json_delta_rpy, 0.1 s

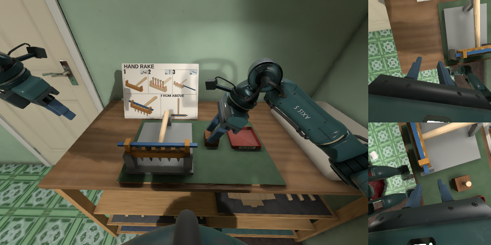R 426 -78 1008, 6 42 -91, 100 -8 3, 40. L 435 355 1075, 31 -12 -94, -37 -93 0, 40. Base. Head 1 39. Camera 115 1 1302, 78 1 -63, 2 -100 0

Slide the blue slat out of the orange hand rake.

{"right": {"position": {"x": 1.0, "y": 7.6, "z": -1.5}, "rotation": {"roll": -1.1, "pitch": 0.5, "yaw": 1.5}}}
